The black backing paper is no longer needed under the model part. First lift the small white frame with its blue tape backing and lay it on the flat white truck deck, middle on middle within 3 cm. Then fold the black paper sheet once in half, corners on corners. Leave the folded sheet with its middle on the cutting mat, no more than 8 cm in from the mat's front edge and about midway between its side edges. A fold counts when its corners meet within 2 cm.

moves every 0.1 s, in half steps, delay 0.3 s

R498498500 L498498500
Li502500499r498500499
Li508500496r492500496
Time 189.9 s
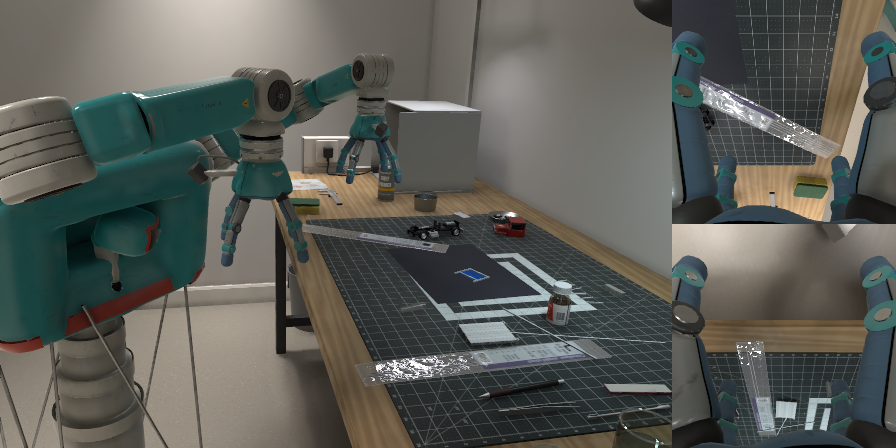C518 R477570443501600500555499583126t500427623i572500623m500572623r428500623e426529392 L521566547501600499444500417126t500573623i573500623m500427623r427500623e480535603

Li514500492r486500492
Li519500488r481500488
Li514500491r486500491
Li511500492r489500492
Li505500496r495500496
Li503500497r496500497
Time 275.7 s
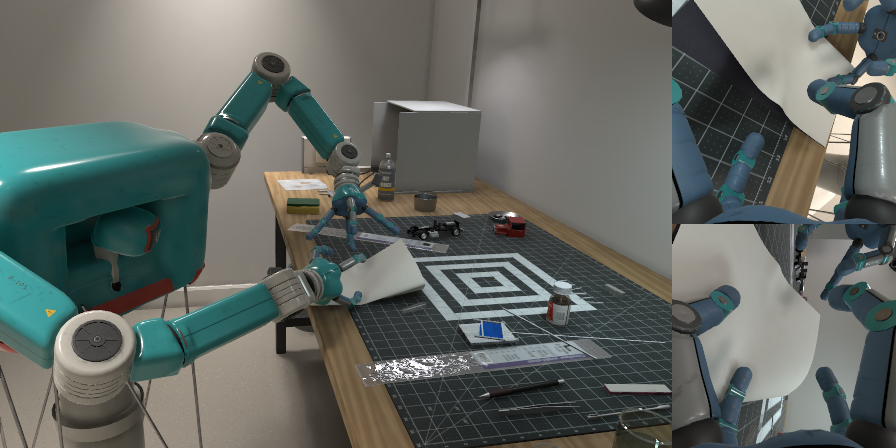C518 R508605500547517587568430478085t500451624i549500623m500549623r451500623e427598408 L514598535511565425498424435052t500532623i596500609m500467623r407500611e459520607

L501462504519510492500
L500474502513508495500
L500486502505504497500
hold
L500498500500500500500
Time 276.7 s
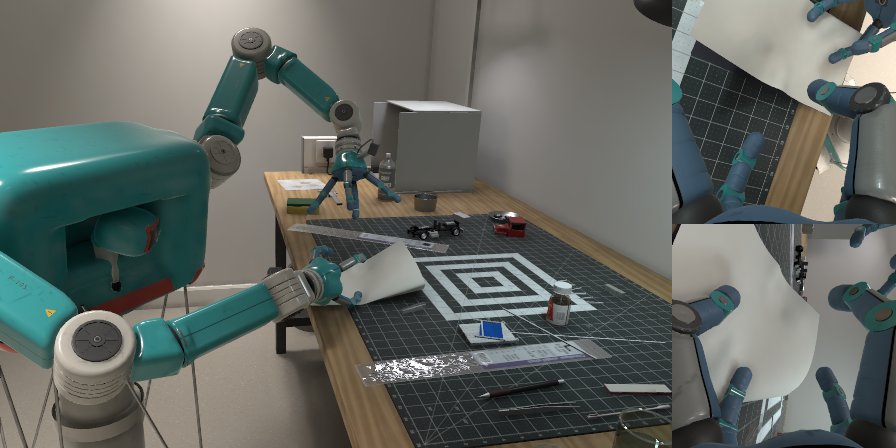C518 R508605500547518587568430478085t500451624i549500623m500549623r450500623e427598408 L514584537509582444479446418051t500532623i596500609m500468623r407500611e452508599

Lt500519504i490500508m500481504r508500506
Lt500530502i482500512m500468501r515500509
Lt500532498i480500512m500466498r518500510
Rr491500499 Lt500523496m500476496
hold
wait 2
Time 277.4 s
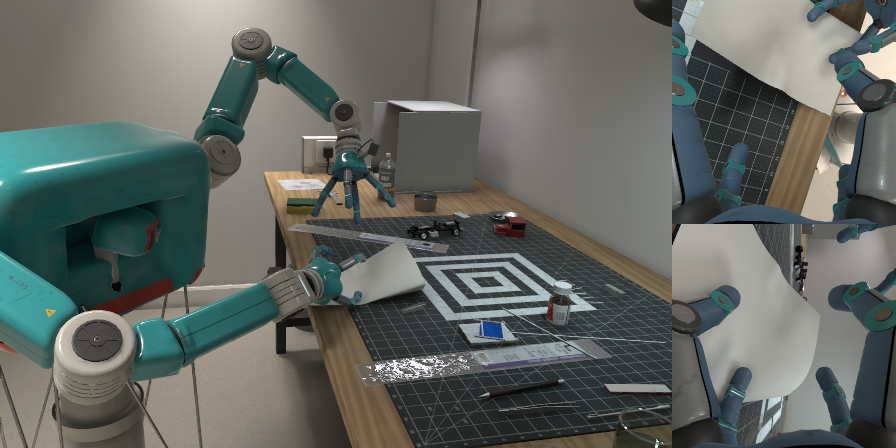C518 R508605500547517587568430478085t500451624i549500623m500549623r450500623e427598408 L514584537509582444479446418108t500561626i581500620m500440626r420500620e452508599

L509498486501506496500t500496500i495500500m500504500r505500500
L520498467500514490500t500487500i487500500m500512500r513500500
L528498449501522485500r512500500
L536498437503526483500t500491499i489500499m500510499r511500499
L541500430504528481500t500494500i496500500m500503500r504500500
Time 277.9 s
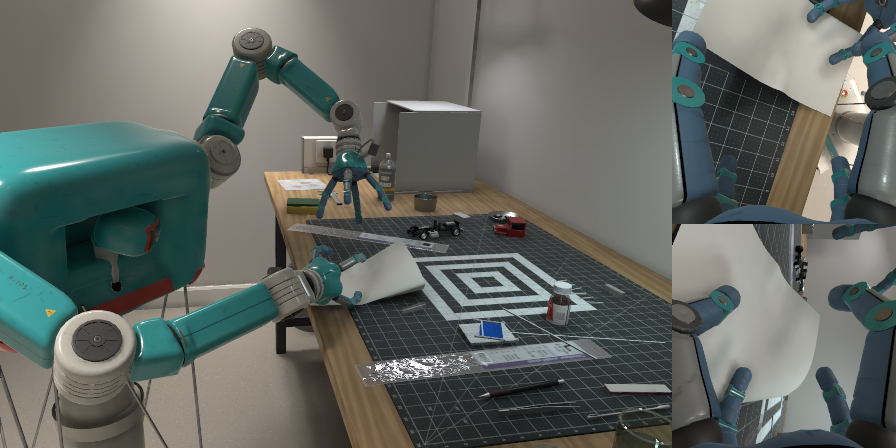C518 R508605500547517587568430478085t500451624i549500623m500549623r450500623e427598408 L514584536510582444477447419126t500572623i572500623m500429623r428500623e453508599

Rr492500499 L541500430502528479500t500495500i495500500m500504500r505500500
L534508440502526481500t500500501i494500501m500506501r507500501
R500506498 L526520450501522485500t500507500i499500500m500500499r501500500
L520532467500512492500t500499500i498500500m500502500r501500500e559598518
R500504498 L514542489t500496500i494500500m500505500r506500500e542604526
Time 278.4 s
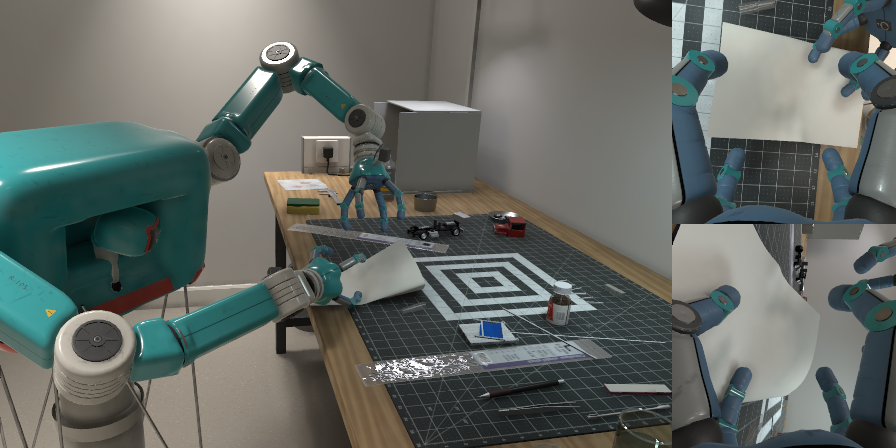C518 R508605500547517587568430478085t500451624i549500623m500549623r451500623e427598408 L524584518509582443449455427101t500556623i558500623m500442623r442500623e472516598

L510546498500500498500t500478499i470500497m500530497r530500496e528582517
L506544499t500498500i499500500m500501500r501500500
L506542501i508500500m500493500r492500500
L509540502t500508499i515500500
L508540500t500503499
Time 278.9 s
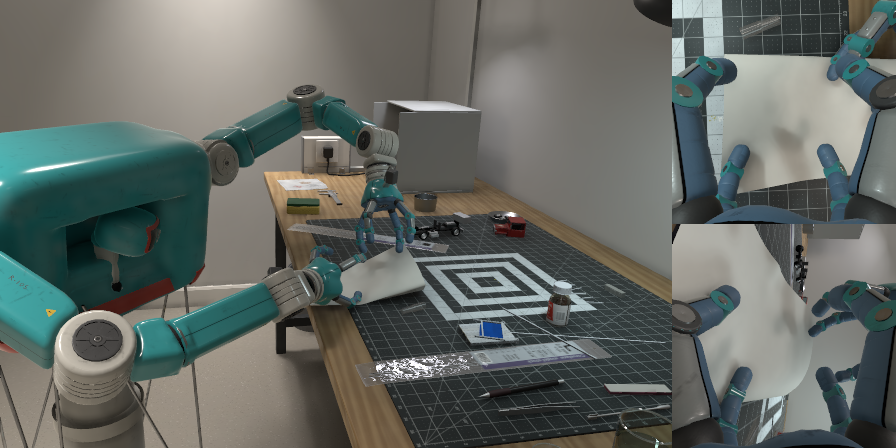C518 R508605500547518587568430478085t500451624i549500623m500549623r451500623e427598408 L529594511509582443440459432086t500551624i546500624m500453624r454500623e485540602

R500506498 L506540501
L504530501504500499500
L502514500508500500500
L502502498511500502500
L502502498513500501500
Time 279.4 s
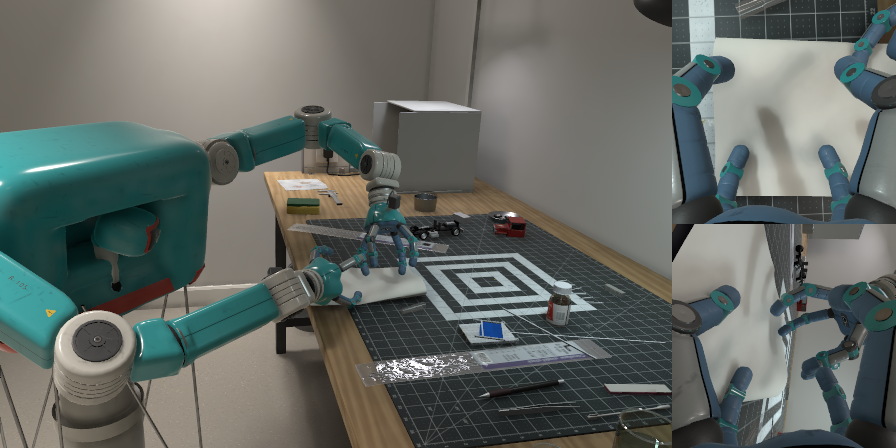C518 R508605500547517587568430478085t500451624i549500623m500549623r451500623e427598408 L531606511509582443439459432094t500554623i553500623m500447624r447500623e489551602

L502502498513500501500
L500502498513500501500m500499499r499500500
Rr490500499 L500502498513500501500
L499502496511500502500m500498499
R500504498 L502502498511500504500m500499500
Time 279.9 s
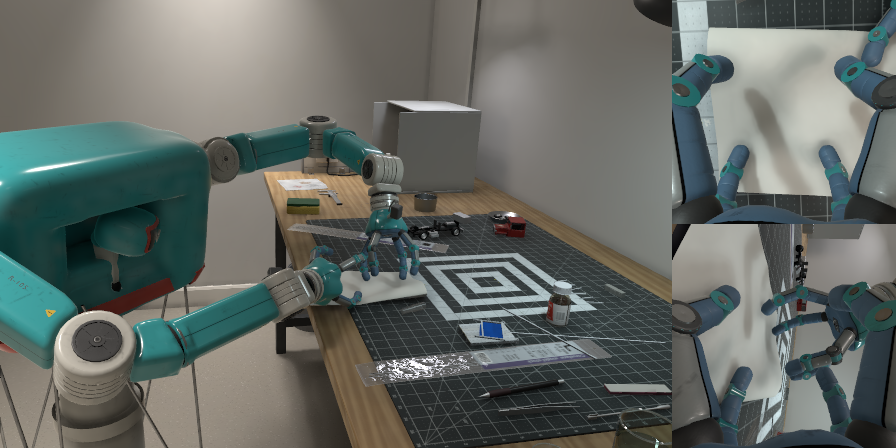C518 R508605500547518587568430478085t500451624i549500623m500549623r451500623e427598408 L532609511508587452440466428094t500554623i554500623m500447624r447500623e492556600

L502502498513500503500
Rr491500498 L499502496513500501500
L499500496512500499500
L500500498513500501500
L502502498513500501500
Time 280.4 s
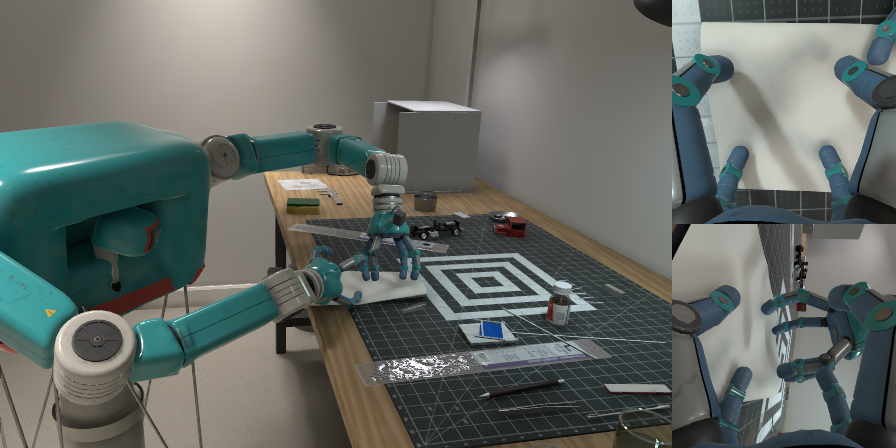C518 R508605500547518587568430478085t500451624i549500623m500549623r451500624e427598408 L532610511506592462441473424094t500554623i554500623m500446623r446500623e497561595

L502502498511500502500
Rr490500499 L500500498511500502500
L500502498513500501500
L500502498513500501500
Rr490500499 L500502500513500501500
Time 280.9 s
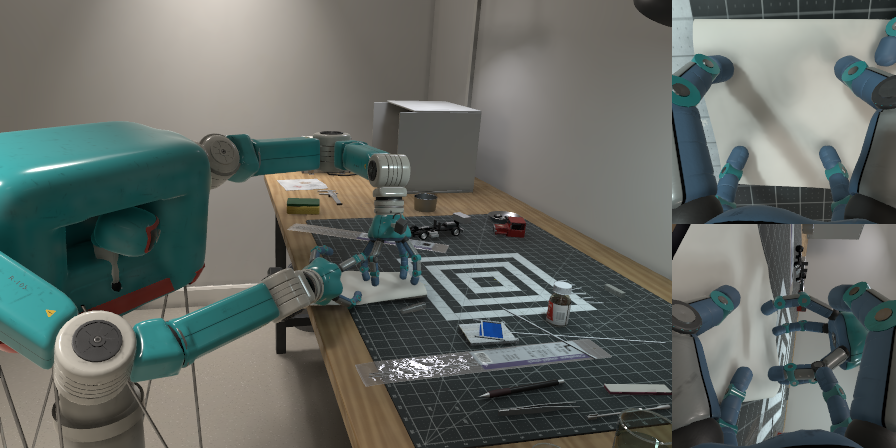C518 R508605500547517587568430478085t500451624i549500623m500549623r451500623e427598408 L532611510505596473441481421095t500554623i554500623m500446623r446500623e501563590

L500502498513500501500
L500502498513500501500
L500502498511500502500
L500502500511500502500
L500504498513500501500
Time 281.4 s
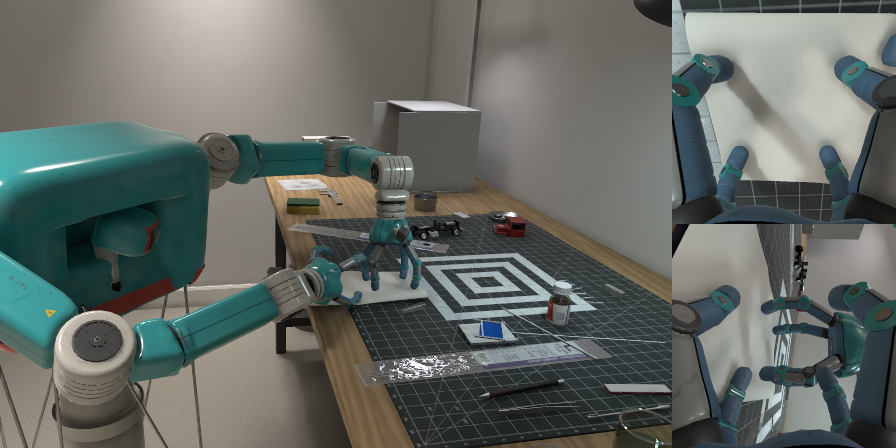C518 R508605500547517587568430478085t500451624i549500623m500549623r451500623e427598408 L532612510503599485441490420095t500554623i554500623m500446623r446500623e504566585

L502502498513500501500
L502502498511500502500
L500502500507500503500
hold
hold
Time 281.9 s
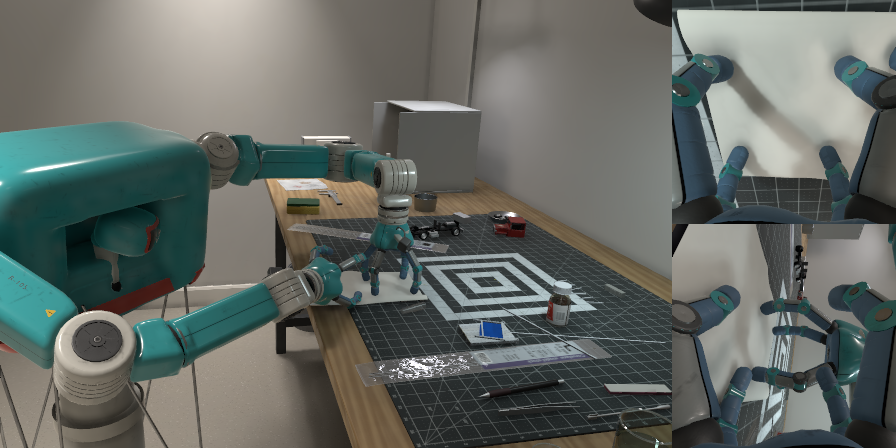C518 R508605500547517587568430478085t500451624i549500623m500549623r451500623e427598408 L532614509501600496442498419095t500554623i554500623m500446623r446500623e507567579

L499486494502502500500
L499476486504504499500
L501482475506504501500
L504494469506502501500
L503510477
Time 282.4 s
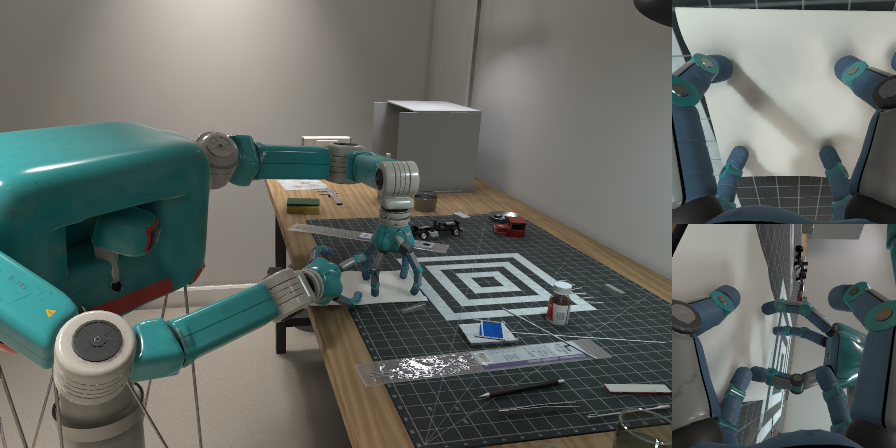C518 R508605500547517587568430478085t500451624i549500623m500549623r451500623e427598408 L532613509500600500441500419095t500554623i554500623m500446623r446500623e509567577

Rr491500498 L500518492
L500514498
hold
hold
hold
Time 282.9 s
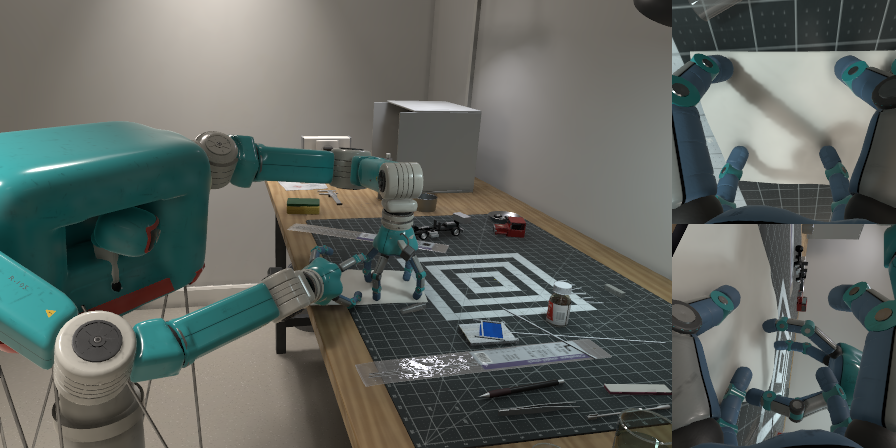C518 R508605500547517587568430478085t500451624i549500623m500549623r451500623e427598408 L533613503500600504440503420095t500554623i554500623m500446623r446500623e511569570

Li501500500
Rr490500499 L498504500
L498508500
L498512502
L500514502
L500516500t500501501i501500501
L498516500
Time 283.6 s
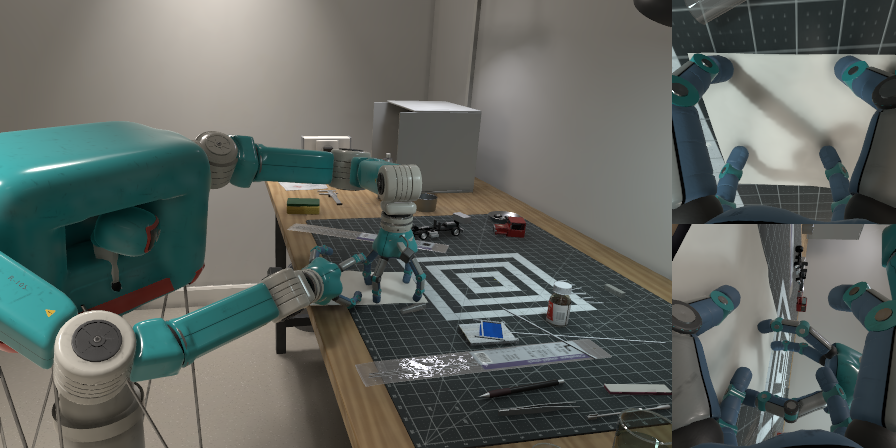C518 R508605500547517587568430478085t500451624i549500623m500549623r451500623e427598408 L533614503501600503440503420095t500554623i554500623m500446623r446500623e511570570

R502506498 L498518500
Rr492500499
hold
Li502500501
hold
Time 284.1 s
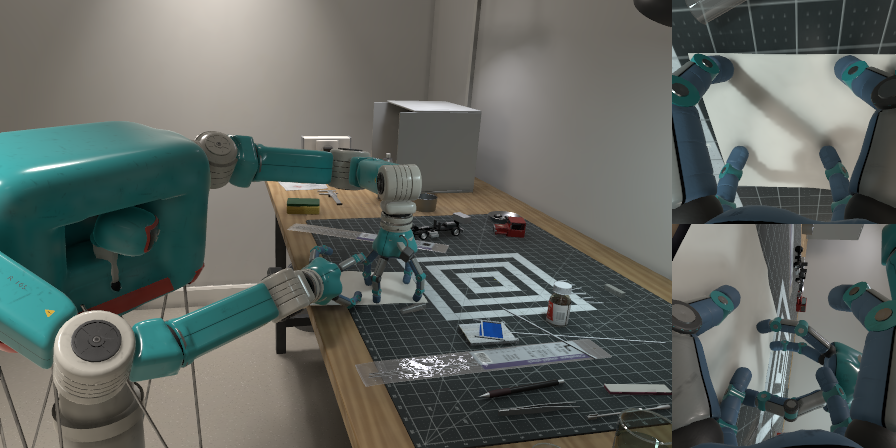C518 R508605500547517587568430478085t500451624i549500623m500549623r450500623e427598408 L533614503501600501440501420095t500554623i554500623m500446623r446500623e511570571

hold
L500496500
Rr493500499 L500472500507500503500
L500442498e508462488
L500426498i499500500e507448492
Rr491500499 L502436500t500499499e503452495
L500456500e500462500
L500474502
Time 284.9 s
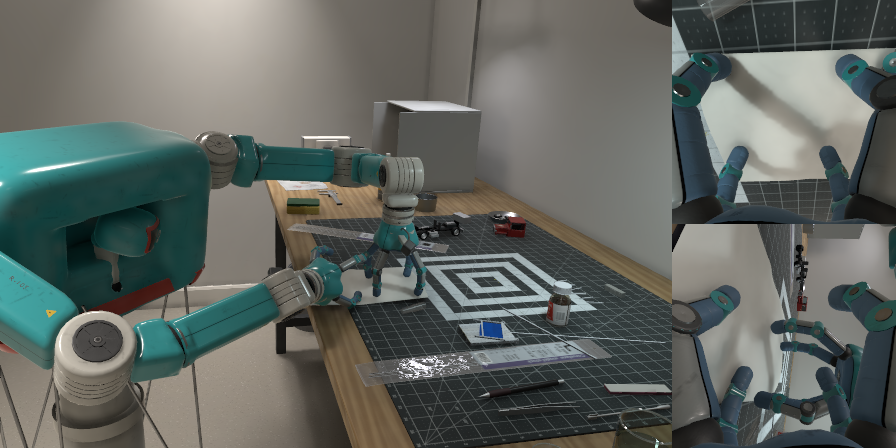C518 R508605500547518587568430478085t500451624i549500623m500549623r452500623e427598408 L533608503500600503440502420096t500555624i556500624m500446623r446500623e512566569

Rr490500499
L500498500
hold
hold
hold
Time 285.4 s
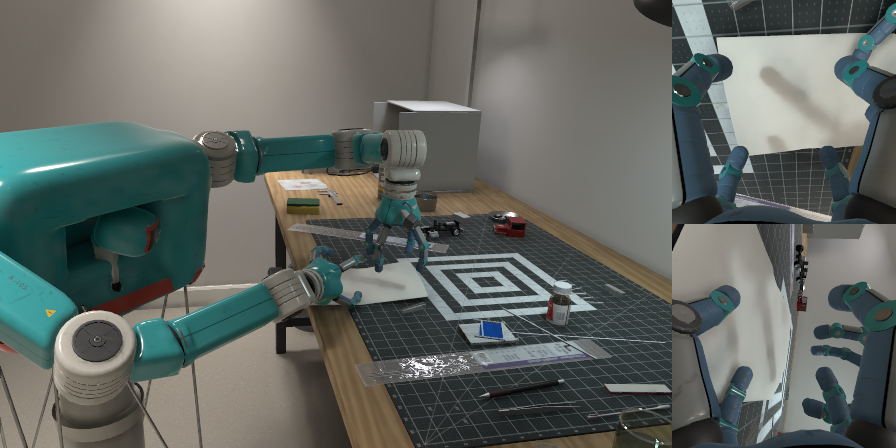C518 R508605500547518587568430478085t500451624i549500623m500549623r452500623e427598408 L533598503500600504440503420095t500554623i555500624m500446623r446500623e512558569

hold
hold
L508512498t500498500i499500499m500503500r502500499
L517526494t500490500i491500499m500511500r510500499
L521534492502500500500t500489500i489500500m500512500r512500500
L521534492t500491500i488500500m500512500r513500500
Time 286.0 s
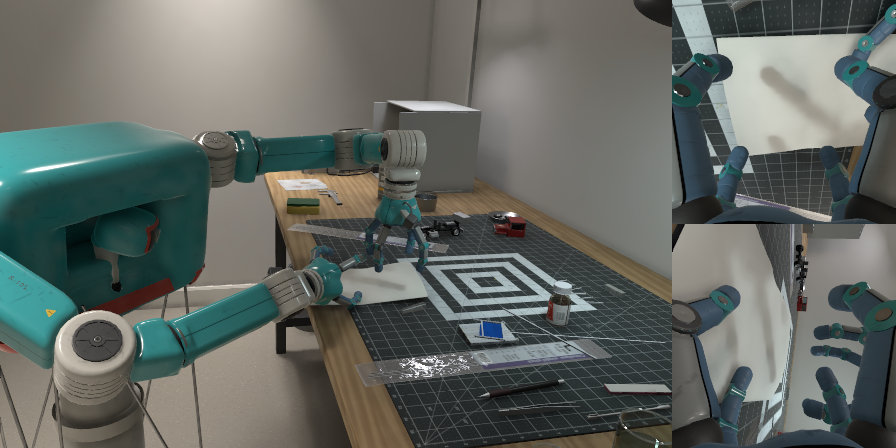C518 R508605500547518587568430478085t500451624i549500623m500549623r451500624e427598408 L533598503500600504440503420095t500554623i555500624m500446623r446500623e512558569

Rr490500498 L521534492t500495500i488500500m500512500r512500500
L519534494502498500500t500496500i489500500m500505500r505500500
L511532496t500496500i495500500m500505500r505500500
L504530499500500500500t500496500i496500500m500503500r504500500
L500524502t500496500m500503500r503500500
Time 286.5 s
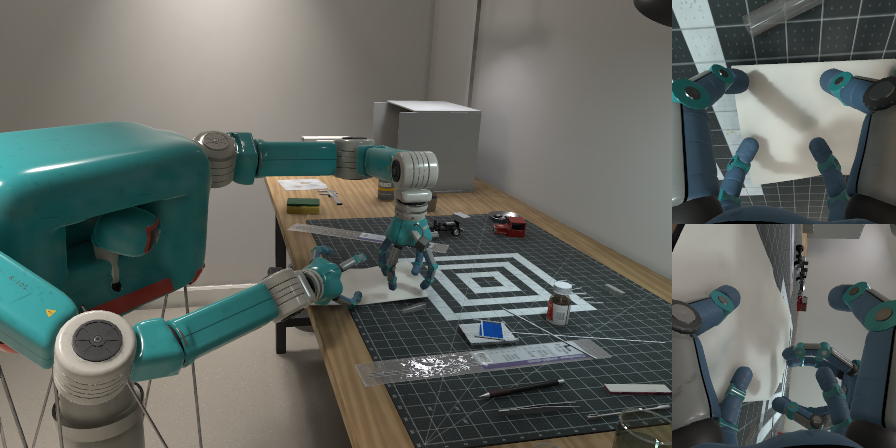C518 R508605500547518587568430478085t500451624i549500623m500549623r451500623e427598408 L539608500500600505440504420067t500542623i540500623m500461623r462500623e513562565

L498520500t500495500
L498518500t500491499i486500497m500514497r513500497
L498522502t500479493i470500488m500530488r530500488
Rr490500499 L501522504t500477492i467500486m500532485r532500486
Lt500484496i482500493m500516494r516500494
